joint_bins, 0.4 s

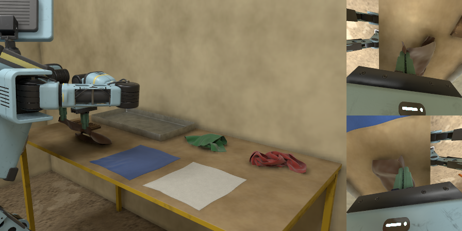R joints 112 33 -86 127 88 -93 4, 368 -101 924, 0 0 -100, -100 0 0, 2. L joints 114 30 -87 125 89 -93 6, 367 82 931, 0 -1 -100, 100 0 0, 2. Torso joints 406. Base. Camera -471 -1357 1366, 73 63 -26, 65 -76 1

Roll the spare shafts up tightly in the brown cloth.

129 126 129 129 129 127 131 0 128 130 129 131 129 128 128 0 128 128 128 128
